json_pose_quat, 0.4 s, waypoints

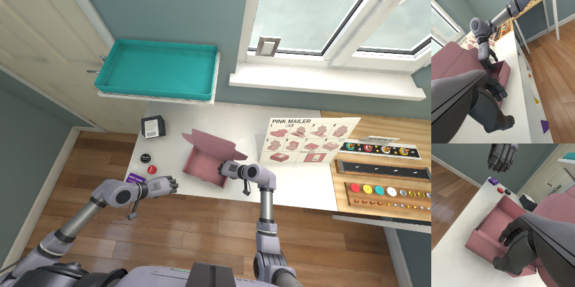R 352 -37 846, 1 3 -100, 25 97 3, 32, tips 15 24 124, 23 71 125, 5 70 125, -13 71 122, -33 71 110. L 229 232 919, 0 0 -100, -41 91 0, 40, tips 15 -19 125, 23 -75 126, 5 -74 125, -13 -74 121, -34 -75 109. Base. Head 7 69. Camera 215 7 1644, 36 4 -93, 12 -99 0
{"right": {"position": [0.352, -0.037, 0.846], "rotation": [0.005, 0.126, 0.992, 0.016], "gripper": 0.032, "thumb": [0.015, 0.024, 0.124], "index": [0.023, 0.071, 0.125], "middle": [0.005, 0.070, 0.125], "ring": [-0.013, 0.071, 0.122], "little": [-0.033, 0.071, 0.110]}, "left": {"position": [0.229, 0.232, 0.919], "rotation": [0.001, -0.211, 0.977, 0.000], "gripper": 0.040, "thumb": [0.015, -0.019, 0.125], "index": [0.023, -0.075, 0.126], "middle": [0.005, -0.074, 0.125], "ring": [-0.013, -0.074, 0.121], "little": [-0.034, -0.075, 0.109]}, "base": [0.000, 0.000, 0.000], "head": [0.121, 1.201]}

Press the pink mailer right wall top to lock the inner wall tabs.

{"right": {"position": [0.355, -0.063, 0.884], "rotation": [0.004, 0.126, 0.992, 0.018], "middle": [0.005, 0.071, 0.125]}, "left": {"position": [0.229, 0.231, 0.918], "middle": [0.005, -0.075, 0.125], "ring": [-0.013, -0.075, 0.121]}, "base": [0.000, 0.000, 0.001]}
